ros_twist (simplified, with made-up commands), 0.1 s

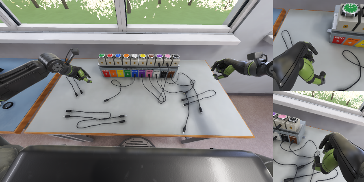R 470 -413 191, 14 41 -90, 98 -16 8, 13, tips 17 27 106, 17 67 108, 6 43 74, -10 40 66, -21 39 60. L 485 312 108, -4 -49 -87, -80 -51 33, 39, tips 15 -10 116, 15 -84 117, 6 -43 74, -10 -40 66, -22 -40 59. Base. Head 1 56. Camera 93 1 558, 56 1 -83, 2 -100 0

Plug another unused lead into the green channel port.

right_twist: {linear: {x: 0.000, y: 0.000, z: 0.000}, angular: {x: 0.00, y: 0.00, z: 0.00}}
right_gripper: {position: 0.013}
right_thumb: {thumb_x: 0.000, thumb_y: 0.000, thumb_z: 0.000}
right_index: {index_x: 0.000, index_y: 0.000, index_z: 0.000}
right_middle: {middle_x: 0.000, middle_y: 0.000, middle_z: 0.000}
right_ring: {ring_x: 0.000, ring_y: 0.000, ring_z: 0.000}
right_little: {little_x: 0.000, little_y: 0.000, little_z: 0.000}
left_twist: {linear: {x: -0.042, y: 0.097, z: -0.011}, angular: {x: 0.03, y: -0.14, z: -0.69}}
left_gripper: {position: 0.039}
left_thumb: {thumb_x: 0.000, thumb_y: 0.000, thumb_z: 0.000}
left_index: {index_x: 0.000, index_y: 0.000, index_z: 0.000}
left_middle: {middle_x: 0.000, middle_y: 0.000, middle_z: 0.000}
left_ring: {ring_x: 0.000, ring_y: 0.000, ring_z: 0.000}
left_little: {little_x: 0.000, little_y: 0.000, little_z: 0.000}
cmd_vel: {linear: {x: 0.000, y: 0.000}, angular: {z: 0.00}}
head: {pan: 0.00, tilt: 0.00}
